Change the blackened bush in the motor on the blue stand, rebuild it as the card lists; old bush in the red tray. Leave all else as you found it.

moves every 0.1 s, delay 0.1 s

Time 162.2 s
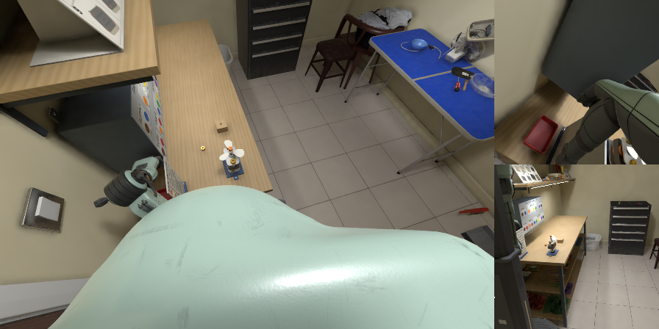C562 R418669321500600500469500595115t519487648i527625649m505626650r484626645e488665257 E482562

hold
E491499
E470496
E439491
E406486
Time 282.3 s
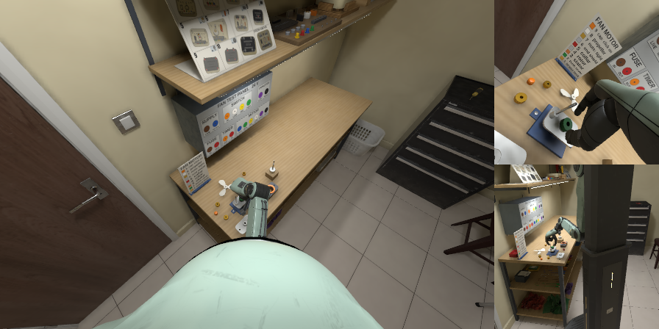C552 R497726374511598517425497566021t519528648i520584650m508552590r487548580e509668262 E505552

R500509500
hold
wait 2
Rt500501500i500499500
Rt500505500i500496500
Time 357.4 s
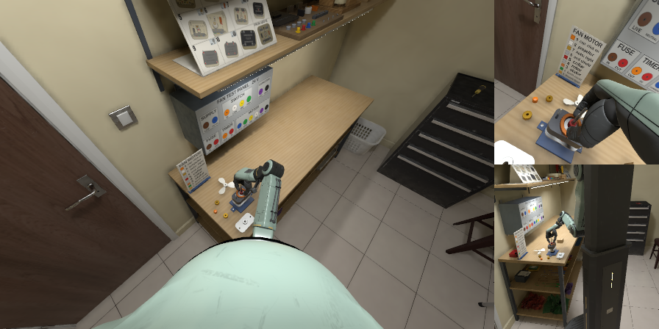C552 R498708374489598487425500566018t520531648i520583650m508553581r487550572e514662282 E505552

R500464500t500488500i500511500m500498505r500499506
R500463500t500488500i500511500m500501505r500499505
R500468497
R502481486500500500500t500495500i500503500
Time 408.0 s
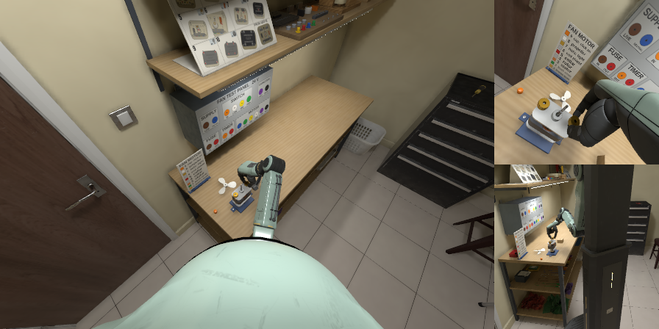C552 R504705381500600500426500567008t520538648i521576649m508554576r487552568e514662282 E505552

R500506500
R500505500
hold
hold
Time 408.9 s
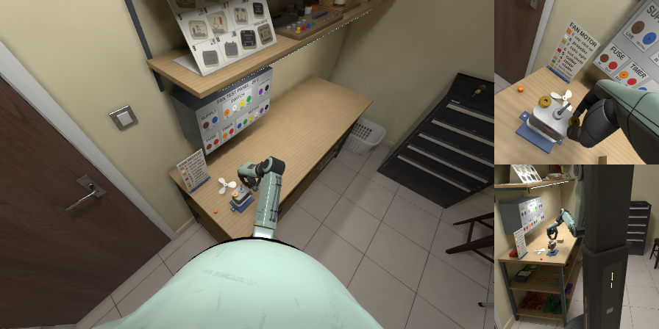C552 R504707382500600500425500566010t520536648i521577650m508554576r487552568e514663282 E505552

Ri500501500
R500499500500501500500t500499500i500501500
R500498499t500499500
R499498492
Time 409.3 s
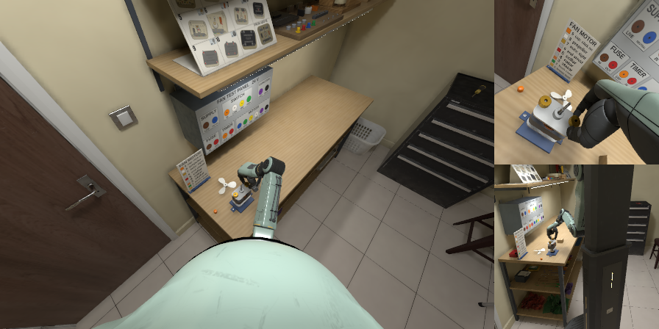C552 R504707381500600500426500567012t520535648i521578650m508554576r487552568e514663281 E505552

R498499484t500498500m500499503r500499502
R501500484t500499500
R506500491r500499502
R505501500i500496499
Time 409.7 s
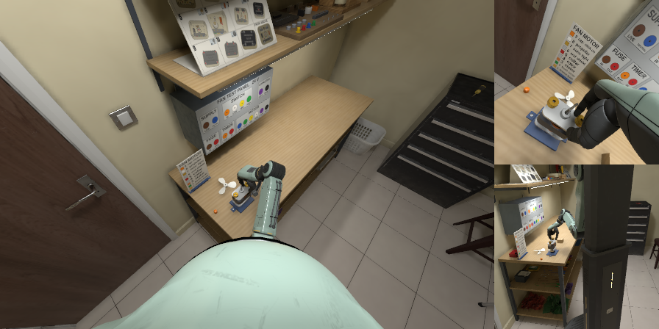C552 R505706376500600501425499567015t520534648i520584650m508553579r487551569e514664277 E505552

R502501508i500493499
R504500511i500492498
R507500512500501499500i500493499
R511500511
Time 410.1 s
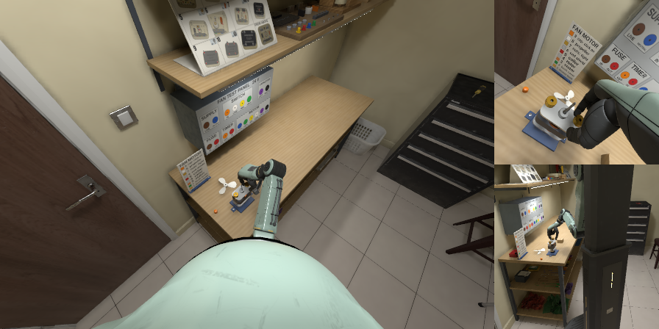C552 R505706379500600500425500567015t520534648i520582650m508553579r487551570e515663280 E505552

R514500507i500492498
R515500501i500490498
R510500500i501489498
R491500511
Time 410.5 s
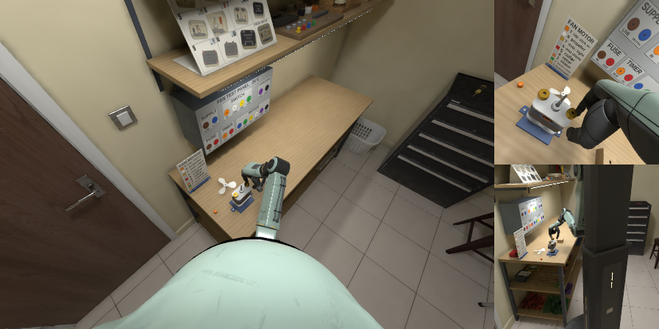C552 R510706381500600500426500567014t520534648i520581650m508553579r487551570e516662282 E505552

R474500522i501490497
R480499515
R495499500t500499500i499504501m500500502r500499503
R499500491t502503500i499507502
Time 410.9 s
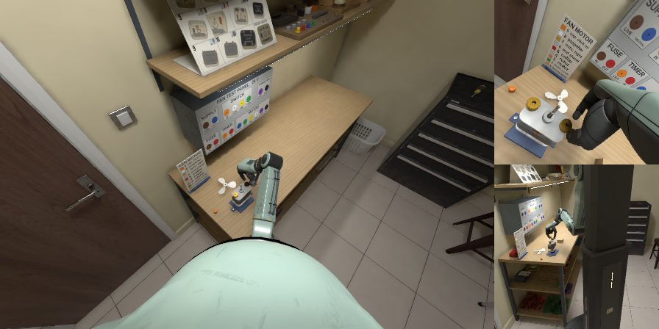C552 R504706386501600500426501567013t517531648i521573648m508553579r487550571e514661286 E505552

R497500488t503503500m500500503
R494500489t505503500
R491500492
R489500495t506505499
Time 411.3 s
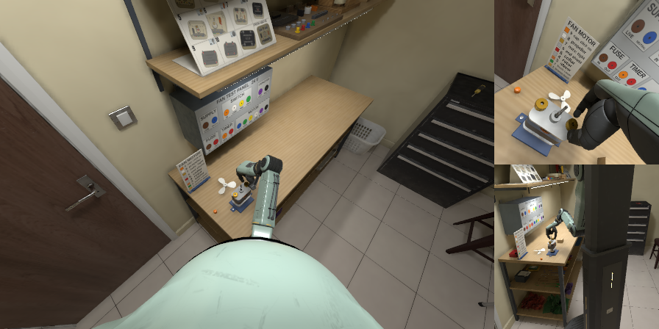C552 R502706383501600500426500567018t517529649i521578649m508552582r487550573e513662282 E505552

R490500496t506507499
R504500487
R518500479t502509499
R515500489t499502500i500501500m500500502r500500502
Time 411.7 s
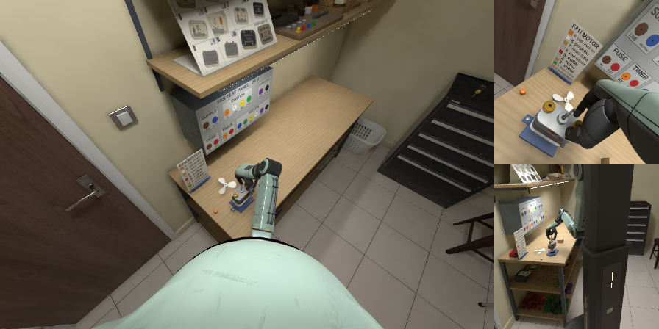C552 R504706377500600500426500567011t523535648i521579650m508553582r487550573e513664277 E505552

R505500503t497498500m500500503r500499504
R504500511t497496501r500499503
R507500513i499497500m500500502
R510500510t499498500i499496500
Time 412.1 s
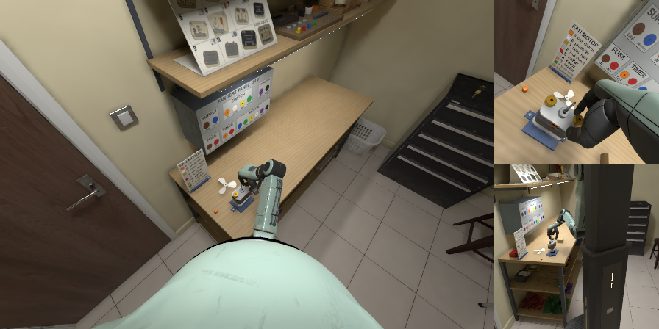C552 R506706379500600500426500567016t520533649i521583650m508552585r487549576e515663280 E505552

R513500506
R513500501i500493499
R509500500i500491498
R490500513i501490498
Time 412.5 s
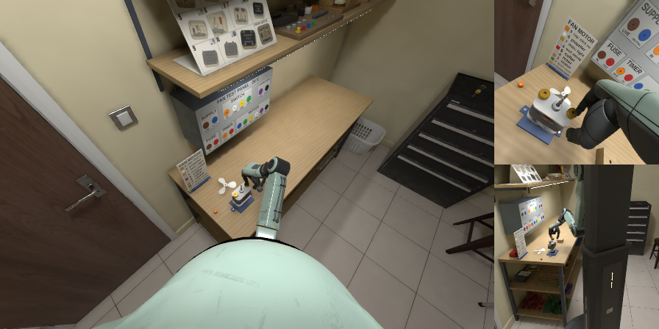C552 R510706381500600500426500567017t520532648i520584651m509552586r487549576e516662282 E505552

R474500524i501490498
R480500515i500497499m499500501r500500501
R495500500i499503500m499500502r500500502
R499499491t502504500i499505501
